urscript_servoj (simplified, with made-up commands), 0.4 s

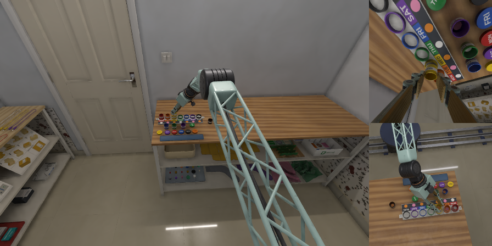R joints -4 75 47 39 40 107, 1210 212 88, 36 43 -83, -77 64 0, 37. Torso joints 208. Camera 66 205 870, 78 -5 -62, -6 -100 0
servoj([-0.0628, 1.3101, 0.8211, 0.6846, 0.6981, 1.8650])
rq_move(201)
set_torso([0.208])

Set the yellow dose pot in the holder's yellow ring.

servoj([-0.0652, 1.3212, 0.8132, 0.7082, 0.6851, 1.8472])
rq_move(208)
